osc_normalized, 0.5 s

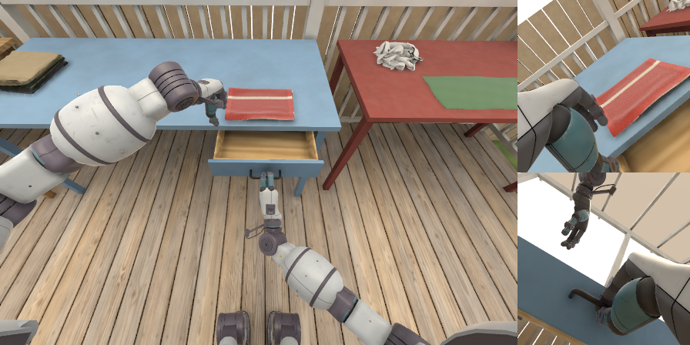R 602 -28 711, 98 2 -21, 21 -1 98, 0, tips 21 54 152, 29 67 155, 7 64 153. L 747 144 918, 17 -4 -99, -97 18 -17, 55, tips 21 -20 153, 30 -96 155, 6 -95 154. Base. Head 0 58. Camera 200 0 1393, 53 0 -85, 0 -100 0

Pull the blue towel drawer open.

[-0.125, 0.004, 0.000, 0.000, 0.000, 0.000, 1.00, 0.000, 0.000, 0.000, 0.000, 0.000, 0.000, 0.000, 0.000, 0.000, 0.000, 0.000, 0.000, 0.000, 0.000, 0.000, 0.07, 0.000, 0.000, 0.000, 0.000, 0.000, 0.000, 0.000, 0.000, 0.000, 0.000, 0.000, 0.000, 0.000, 0.000]
